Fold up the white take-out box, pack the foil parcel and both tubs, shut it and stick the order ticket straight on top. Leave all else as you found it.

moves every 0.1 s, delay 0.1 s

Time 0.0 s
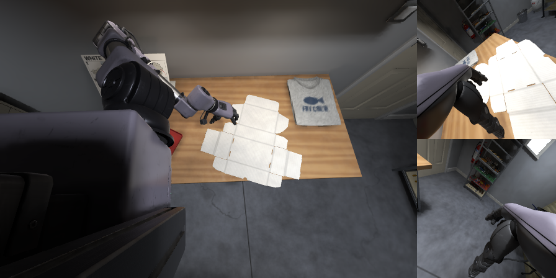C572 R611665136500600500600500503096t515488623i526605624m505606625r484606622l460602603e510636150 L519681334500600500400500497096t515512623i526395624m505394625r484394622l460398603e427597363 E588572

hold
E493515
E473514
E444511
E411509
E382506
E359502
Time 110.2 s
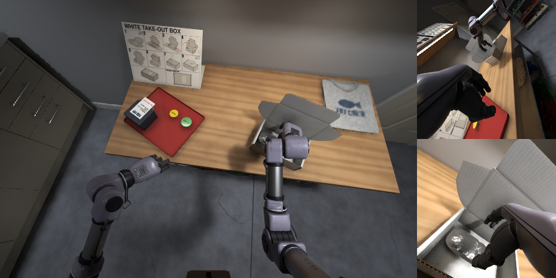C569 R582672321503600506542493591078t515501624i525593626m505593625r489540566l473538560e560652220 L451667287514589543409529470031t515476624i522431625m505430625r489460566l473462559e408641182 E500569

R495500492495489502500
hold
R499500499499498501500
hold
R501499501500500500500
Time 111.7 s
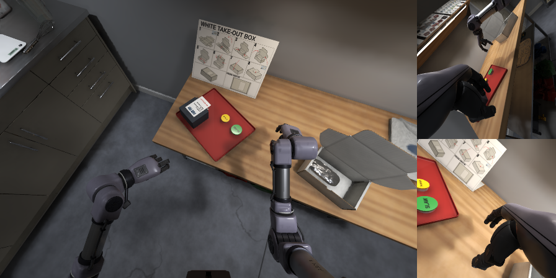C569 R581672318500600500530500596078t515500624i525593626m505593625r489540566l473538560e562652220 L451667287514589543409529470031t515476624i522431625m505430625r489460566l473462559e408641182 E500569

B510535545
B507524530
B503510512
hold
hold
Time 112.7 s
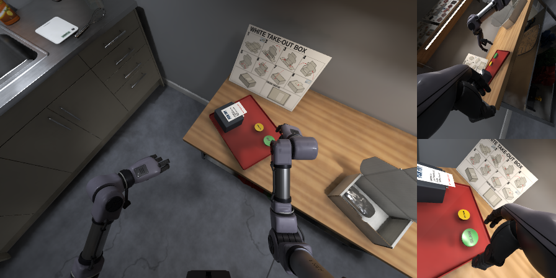C569 R581672318500600500530500596078t515500624i525593626m505593625r489540566l473538560e562652220 L451667287514589543409529470031t515476624i522431625m505430625r489460566l473462559e408641182 E500569

R498519515
R498524519
R498522518
R498514511
hold
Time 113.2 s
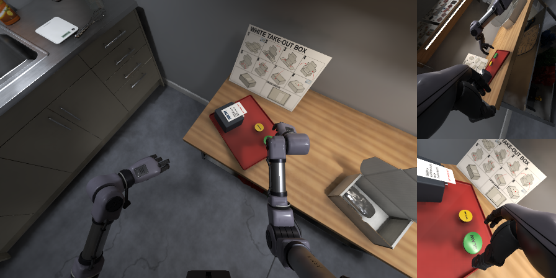C569 R580681325500600500529500596078t515500624i525593626m505593625r489540566l473538560e561651224 L451667287514589543409529470031t515476624i522431625m505430625r489460566l473462559e409641182 E500569

hold
hold
hold
hold
R500513500
R500526500
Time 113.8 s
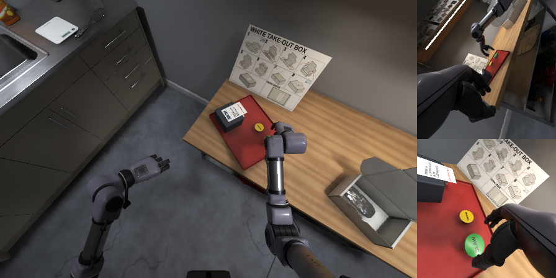C569 R580682326500600500530500596078t515500624i525593626m505593625r489540566l473538560e560651224 L451667287514589543409529470031t515476624i522431625m505430625r489460566l473462559e408641182 E500569

R500528499
R500523499
R500520500
R500519500
R500511500
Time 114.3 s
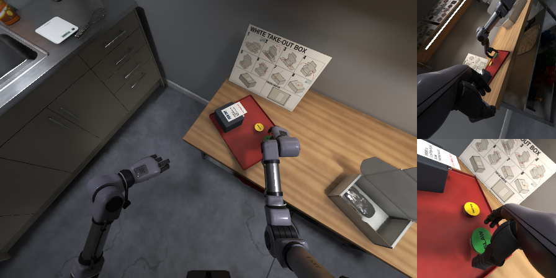C569 R580694326500600500529500596078t515500624i525593626m505593625r489540566l473538560e560652223 L451667287514589543409529470031t515476624i522431625m505430625r489460566l473462559e408641182 E500569

R500504500
hold
hold
Rt500502500m500498500
Rt500506500i500496500m500495500
Rt500509500i499493500m500491500
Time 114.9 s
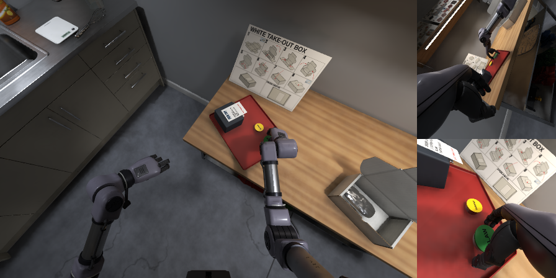C569 R580697326500600500530500596075t515502624i525592626m505592625r489540566l473538560e560652222 L451667287514589543409529470031t515476624i522431625m505430625r489460566l473462559e408641182 E500569

Rt500511500i499490500m500490500
Rt500511500i499490500m500489500
Rt500511500i499490500m500489500
Rt500510500i499490500m500489500
Rt500499500i500496500m500499500
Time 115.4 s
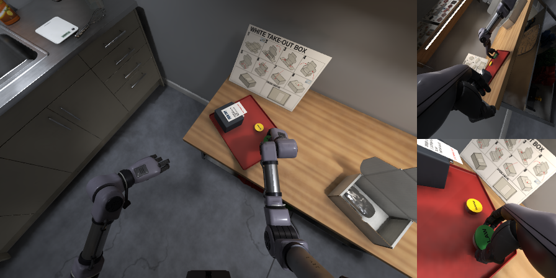C569 R580697326500600500530500596051t515513625i523580626m505580626r489540566l473538560e560652222 L451667287514589543409529470031t515476624i522431625m505430625r489460566l473462559e408641182 E500569

Rt501505499i500499499m500498499r500500499l500500499
Rt501512498i500498499m500496498r500500497l500500497
Rt501517498i500496499m500494498
Rt501514498i500494499m500493498r500500497
Rt501514498i499492499m500490498r500500497l500500498
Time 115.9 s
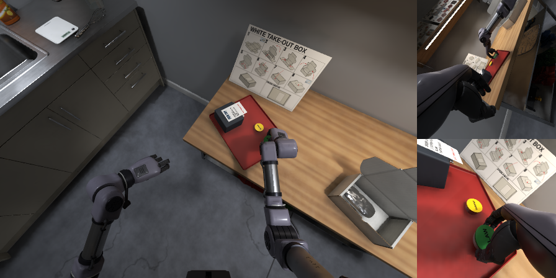C569 R580697326500600500530500596050t515515624i523579625m505580625r489540563l473538557e560652222 L451667287514589543409529470031t515476624i522431625m505430625r489460566l473462559e408641182 E500569

Rl500500498
Rr500500497l500500498
R500497500m500491498r500501497l500500498
R500483500
R500469500500499500500t501515498r500501497l500501498
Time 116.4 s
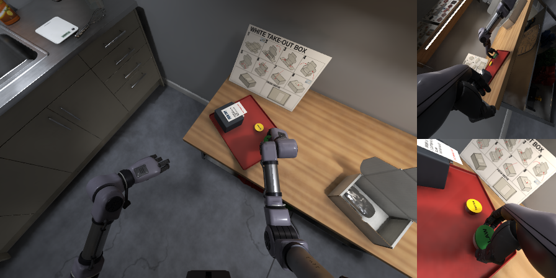C569 R580695326500600500530500596049t515515624i523578625m505579625r488541559l473538554e560652223 L451667287514589543409529470031t515476624i522431625m505430625r489460566l473462559e408641182 E500569

R499470501500493500500
R498481501500487500500
R498489500500483500500r500501499l500501498
R498492500500481500500
R498493500500480500500
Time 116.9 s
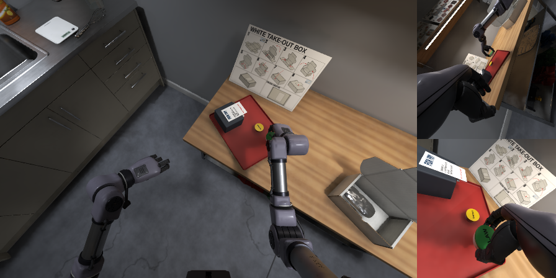C569 R579685326500600500507500600049t515515624i523578625m505579625r488542556l472539551e565651223 L451667287514589543409529470031t515476624i522431625m505430625r489460566l473462559e408641182 E500569

R497493501500480500500
R497493501499481501500
R498493501500481501500
R498493500500480500500
R497493500500480500500
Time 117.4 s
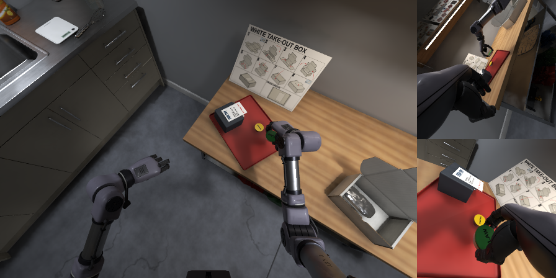C569 R578682326500600500475500597049t515515624i523578625m505579625r488542556l472539551e573650225 L451667287514589543409529470031t515476624i522431625m505430625r489460566l473462559e408641182 E500569

R497493501500480500500
R498493501500481501500
R498493500500481501500
R498493500500481500500
R497494501499481500500
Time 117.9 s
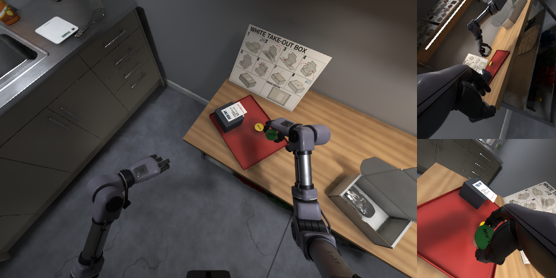C569 R576678326500600501440500580049t515515624i523578625m505579625r488542556l472539551e582646230 L451667287514589543409529470031t515476624i522431625m505430625r489460566l473462559e408641182 E500569

R497493501499480500500
R497493501500481501500
R498493500500480501500
R498493500500481500500
R497493501500480500500
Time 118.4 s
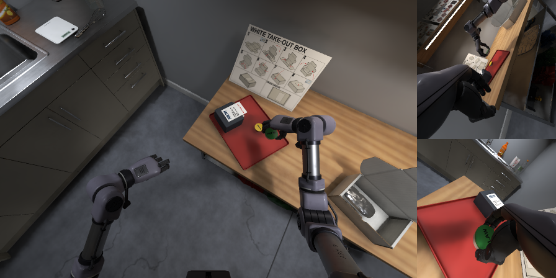C569 R575674326500600500416500554049t515515624i523578625m505579625r488542556l472539551e585642238 L451667287514589543409529470031t515476624i522431625m505430625r489460566l473462559e408641182 E500569

R497493501500481500500
R498494501500482500500
R499496500499489500500
R499498500
hold
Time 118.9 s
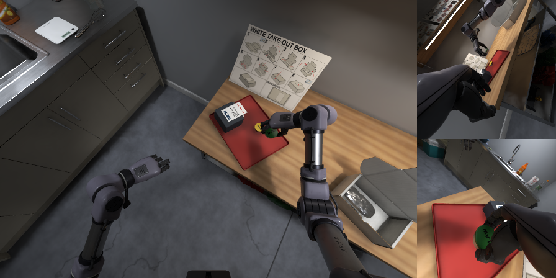C569 R574672327500600500405500532049t515515624i523578625m505579625r488542556l472539551e585639244 L451667287514589543409529470031t515476624i522431625m505430625r489460566l473462559e409641182 E500569

R500500500500500500500
hold
B499499499
B497494492
B493486480
B488476465
B482466451
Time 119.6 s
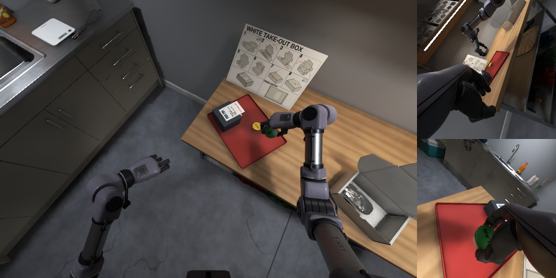C569 R573672327500600500405500532049t515515624i523578625m505579625r488542556l472539551e585639244 L451666287514589543409529470031t515476624i522431625m505430625r489460566l473462559e409641182 E500569

B477458439
B473452430
B472450427
B470447423
B471449425
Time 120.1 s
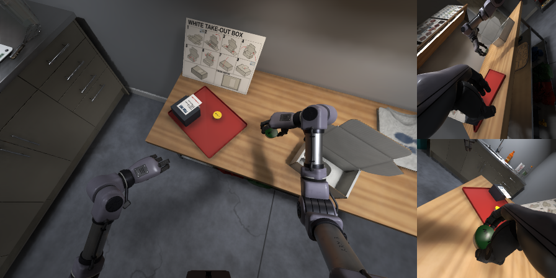C569 R574672327500600500405500532049t515515624i523578625m505579625r488542556l472539551e589639241 L451667287514589543409529470031t515476624i522431625m505430625r489460566l473462559e411641183 E500569

B471451426
B475457435
B479463444
B485471457
B489479469
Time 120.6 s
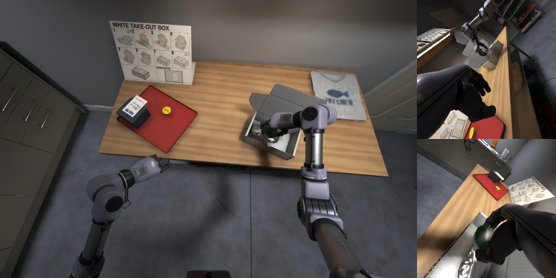C569 R574672327500600500405500532049t515515624i523578625m505579625r488542556l472539551e587639243 L451667287514589543409529470031t515476624i522431625m505430625r489460566l473462559e410641183 E500569

B495489484
hold
hold
Rt500515498l500501500
hold
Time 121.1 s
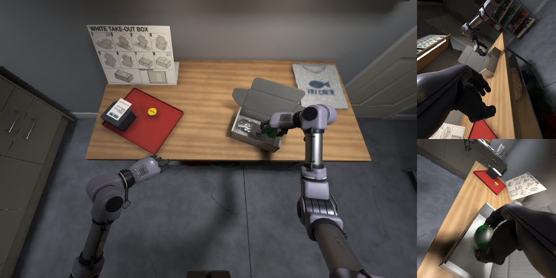C569 R573672327500600500405500532049t515515624i523578625m505579625r488542556l472539551e585639244 L451667287514589543409529470031t515476624i522431625m505430625r489460566l473462559e409641182 E500569

hold
hold
R501517499500501500500
R503533497
R502540496500501500500
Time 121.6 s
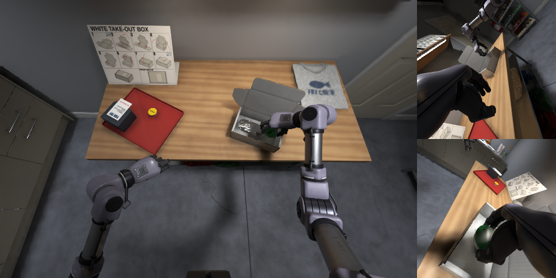C569 R574676326500600500406500533049t514515624i523578625m505579625r488542556l472540551e584640243 L451667287514589543409529470031t515476624i522431625m505430625r489460566l473462559e408641182 E500569

R501534499
R500532500
R500528500
R500523500
R500518500
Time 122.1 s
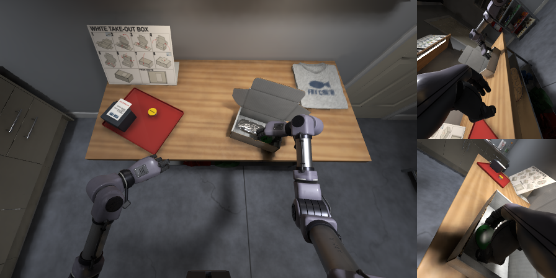C569 R574693326500600500406500533049t514515624i523578625m505579625r488542556l472540551e581642243 L451667287514589543409529470031t515476624i522431625m505430625r489460566l473462559e409641182 E500569

R500510501
hold
R500500500
Rt502515499i500494500
Rt502511499i500495500m500493499
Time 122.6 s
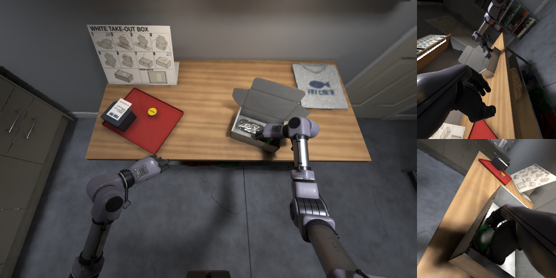C569 R574697326500600500406500533049t514515624i523578625m505579625r488542556l472540551e580642243 L451667287514589543409529470031t515476624i522431625m505430625r489460566l473462559e408641182 E500569

Rt500504500i500498500m500498500
Rt499500500i500500499m500501500
Rt499499500i500501500
Ri500501500m500501500
Rt500499500i500501500m500501500
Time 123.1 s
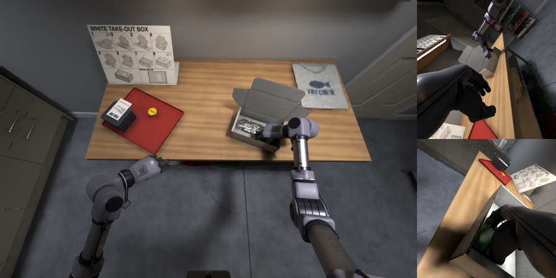C569 R574697326500600500406500533053t514513624i523580625m505581625r488542556l472540551e580642243 L451667287514589543409529470031t515476624i522431625m505430625r489460566l473462559e408641182 E500569

Rt500497500i500503500m500503500
Rt501493500i501506500m500506500r500499503l500499502
Rt501495500r500499505l500499504
Rm500503500r500499505l500499504
Rr500499506l500499505
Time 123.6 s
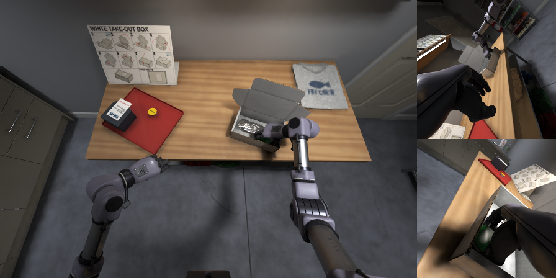C569 R574697326500600500406500533064t515507624i524585625m505586626r488541560l472539554e580642243 L451667287514589543409529470031t515476624i522431625m505430625r489460566l473462559e408641182 E500569

Rr500499505l500499504
Rr500499504l500499504
Rl500499502
R500497500
R500483500
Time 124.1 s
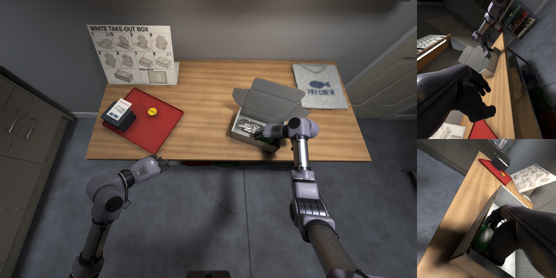C569 R574697326500600500406500533065t515507624i524586625m505587626r489540566l473538559e580642243 L451667287514589543409529470031t515476624i522431625m505430625r489460566l473462559e408641182 E500569

R500467500
R501457500
R499455500
R492460502
R482469503499499500500
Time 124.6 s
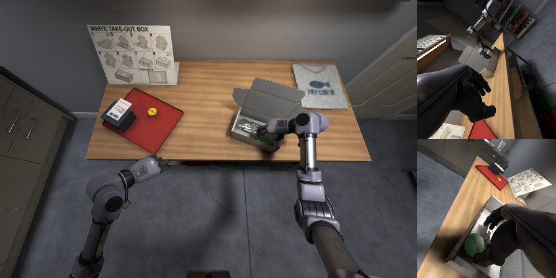C569 R574678326500600501406500533065t515507624i524586625m505587626r489540566l473538559e583641243 L451667287514589543409529470031t515476624i522431625m505430625r489460566l473462559e408641182 E500569

R467483505499497500500
R458495505500496501500
R468500504
R489500501500499500500
hold
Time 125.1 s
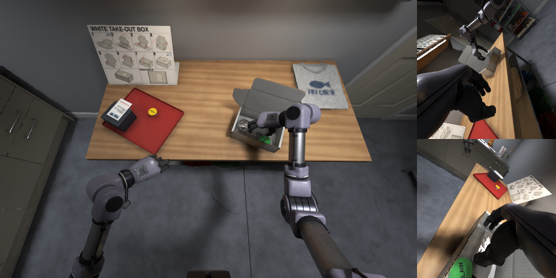C569 R559672328500600500405500530065t515507624i524586625m505587626r489540566l473538559e572642247 L451667287514589543409529470031t515476624i522431625m505430625r489460566l473462559e409641182 E500569

R501500500
hold
hold
R499500500
hold
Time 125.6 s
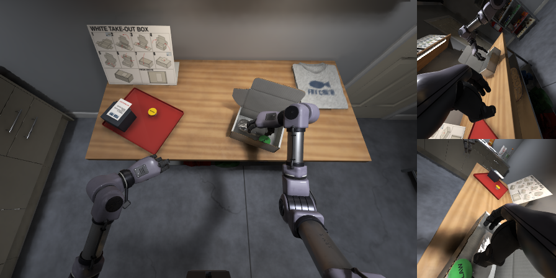C569 R559672328500600500404500530065t515507624i524586625m505587626r489540566l473538559e572642247 L451667287514589543409529470031t515476624i522431625m505430625r489460566l473462559e408641182 E500569

R499501500
hold
R500500500
hold
B502503504
B508509513
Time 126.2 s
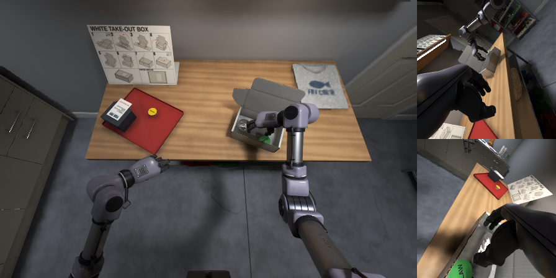C569 R559672328500600500404500530065t515507624i524586625m505587626r489540566l473538559e571642247 L451667287514589543409529470031t515476624i522431625m505430625r489460566l473462559e408641182 E500569

B516518527
B524528542
B530537555
B536544565
B539549571
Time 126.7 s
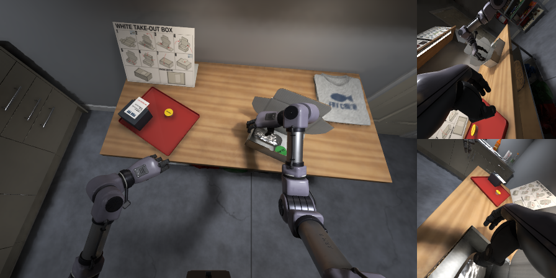C569 R559672328500600500404500530065t515507624i524586625m505587626r489540566l473538559e571642247 L451667287514589543409529470031t515476624i522431625m505430625r489460566l473462559e408641182 E500569

B542553577
B542553578
B541551576
B537547569
B534543563
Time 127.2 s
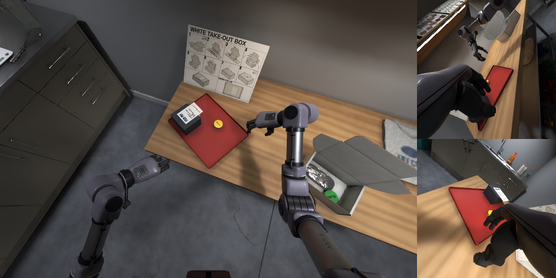C569 R559672328500600500404500530065t515507624i524586625m505587626r489540566l473538559e568642251 L451667287515589543409529470031t515476624i522431625m505430625r489460566l473462559e406641182 E500569

B529535552
B521525538
B513515523
B505506510
hold
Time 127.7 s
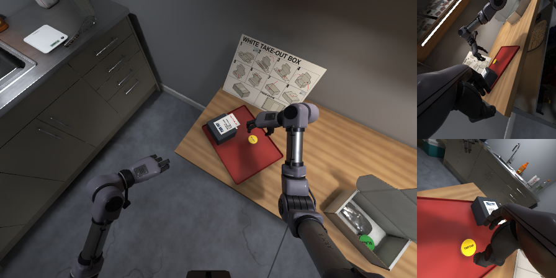C569 R559672328500600500404500530065t515507624i524586625m505587626r489540566l473538559e571642247 L451667287514589543409529470031t515476624i522431625m505430625r489460566l473462559e408641182 E500569

hold
hold
hold
hold
hold
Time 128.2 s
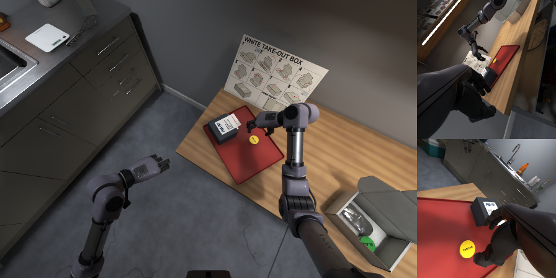C569 R559672328500600500404500530065t515507624i524586625m505587626r489540566l473538559e572642247 L451667287514589543409529470031t515476624i522431625m505430625r489460566l473462559e408641182 E500569

R502519499
R504535497
R504530496
R502511499
hold
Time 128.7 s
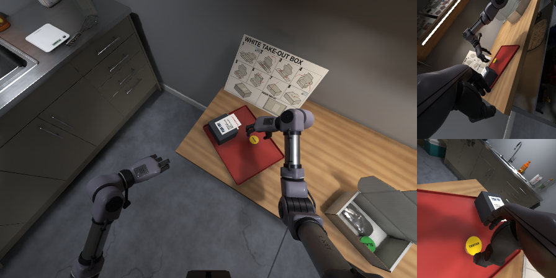C569 R560682327500600500404500529065t515507624i524586625m505587626r489540566l473538559e572643245 L451667287514589543409529470031t515476624i522431625m505430625r489460566l473462559e409641182 E500569

hold
hold
hold
R501499500
hold
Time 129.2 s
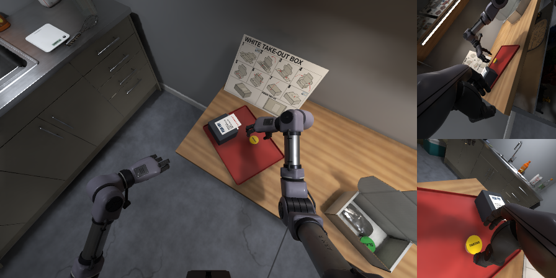C569 R560682327500600500404500530065t515507624i524586625m505587626r489540566l473538559e572643245 L451667287514589543409529470031t515476624i522431625m505430625r489460566l473462559e408641182 E500569

hold
hold
R501513498
R502525497
R502528497
R501523499
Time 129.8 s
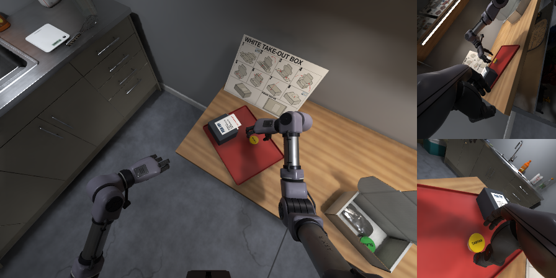C569 R561687326500600500404500530065t515507624i524586625m505587626r489540566l473538559e572644244 L451667287514589543409529470031t515476624i522431625m505430625r489460566l473462559e408641182 E500569

R500519500
R500518500
R500511500
R500504500
R500500500
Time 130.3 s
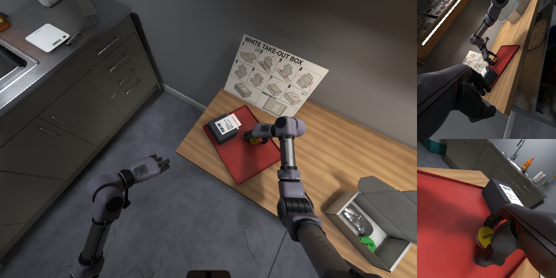C569 R561697326500600500404500530065t515507624i524586625m505587626r489540566l473538559e570644244 L451667287514589543409529470031t515476624i522431625m505430625r489460566l473462559e408641182 E500569

hold
Rt500502500i500498500m500498500
Rt500505500i499494500m500495500
Rt500509500i499491500m500491500
Rt500511500i499490500m500490500
Rt500511500i499489500m500489500
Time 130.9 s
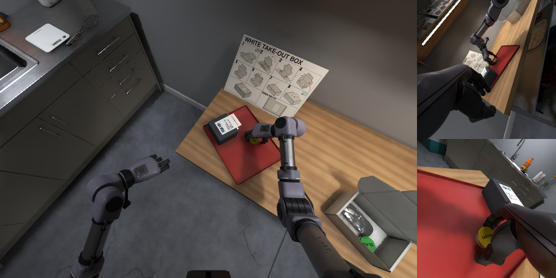C569 R561697326500600500404500530056t515511624i524581625m505582626r489540566l473538559e570644244 L451667287514589543409529470031t515476624i522431625m505430625r489460566l473462559e408641182 E500569

Rt500510500i499489500m500489500
Rt500506500i499489500m500489500
Rt501503499i500500499m500499498
Rt501511498i500499499m500498498r500500498l500500498
Rt502517496i500498498m500497497r500500497
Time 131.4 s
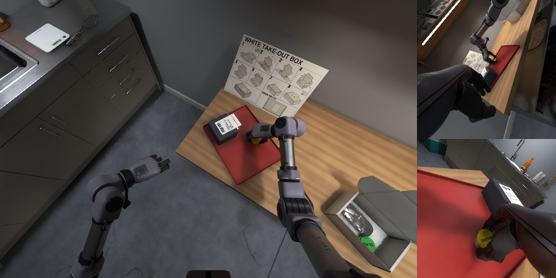C569 R561697326500600500404500530040t515517625i523571626m505572626r489540566l473538559e570644244 L451667287514589543409529470031t515476624i522431625m505430625r489460566l473462559e408641182 E500569

Rt501514497i500495499l500500497
Rt501514498i499492499m500491498r500500497
Rt500512498i499491499r500500497l500500498
Rl500500498
Rt501514498r500500497l500500498
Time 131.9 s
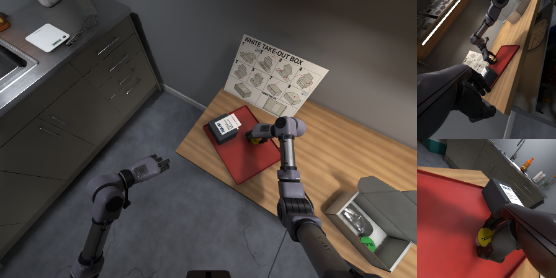C569 R561697326500600500404500530037t515520624i523571625m505573625r489540561l473538555e570644244 L451667287514589543409529470031t515476624i522431625m505430625r489460566l473462559e408641182 E500569

R500498500
R500486500i500493499r500501497l500501498
R499472500500501500500
R496463497
R492461494500501500500r500501499l500501498
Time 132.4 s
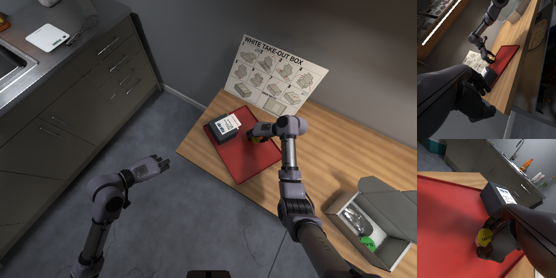C569 R561691326500600500405500530037t515520624i523571626m505572625r488541557l473538553e571644243 L451667287514589543409529470031t515476624i522431625m505430625r489460566l473462559e408641182 E500569

R488459491499502500500
R487461491499502500500
R491474494r500501499l500501500
hold
R499499499
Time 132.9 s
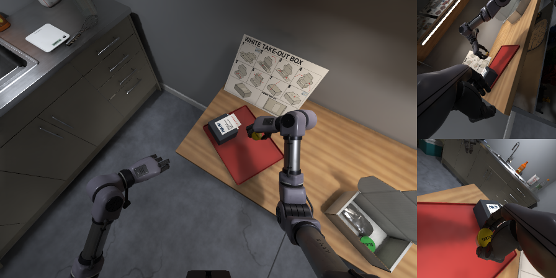C569 R556672322501600500405500533037t515520624i523571626m505572625r488542556l472540551e570645241 L451667287514589543409529470031t515476624i522431625m505430625r489460566l473462559e408641182 E500569

hold
hold
B499499499
B496495492
B490486480
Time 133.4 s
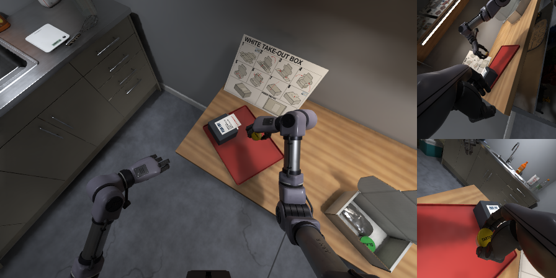C569 R556672322500600500405500532037t515520624i523571626m505572625r488543556l472540551e570645241 L451667287514589543409529470031t515476624i522431625m505430625r489460566l473462559e409641182 E500569

B483476465
B476467451
B470461441
R500500500 B464455431
B461451425
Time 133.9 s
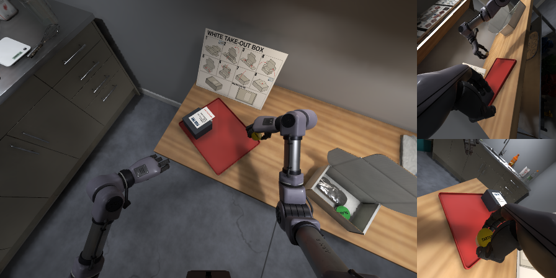C569 R556672323500600500405500532037t515520624i523571626m505572625r488543556l472540551e566645245 L451667287514589544409529470031t515476624i522431625m505430625r489460566l473462559e407641182 E500569

B460449422
B461450423
B462453427
B466458435
B472464444
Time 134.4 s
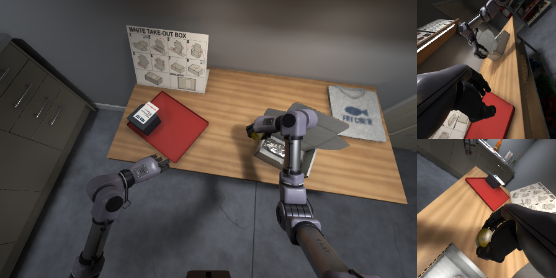C569 R556672322500600500405500533037t515520624i523571626m505572625r488543556l472540551e570645241 L451667287514589543409529470031t515476624i522431625m505430625r489460566l473462559e409641182 E500569

B479471456
B485480469
B492490484
hold
hold
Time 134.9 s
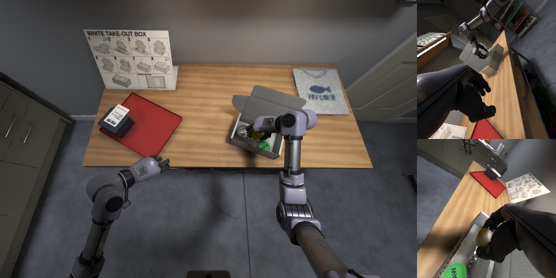C569 R556672322500600500405500533037t515520624i523571626m505572625r488543556l472540551e570645241 L451667287514589543409529470031t515476624i522431625m505430625r489460566l473462559e409641182 E500569

hold
hold
R500503499
R499516499
R498532498500501500500
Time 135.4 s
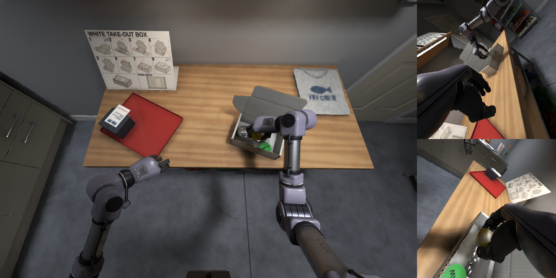C569 R556673322500600500405500532037t515520624i523571626m505572625r488543556l472540551e570645241 L451667287514589543409529470031t515476624i522431625m505430625r489460566l473462559e408641182 E500569

R499538498
R500535499
R500530500
R500528500
R500524500
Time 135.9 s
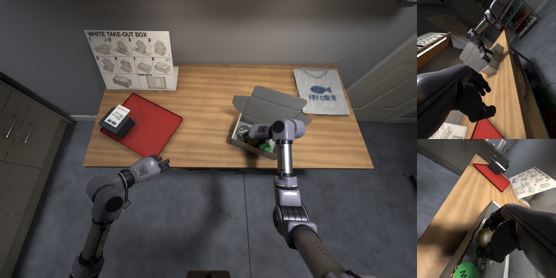C569 R556692322500600499406500533037t515520624i523571626m505572625r488543556l472540551e567647238 L451667287514589543409529470031t515476624i522431625m505430625r489460566l473462559e408641182 E500569

R500518500
R500510500
hold
hold
Rt500514497i500494499m500490498
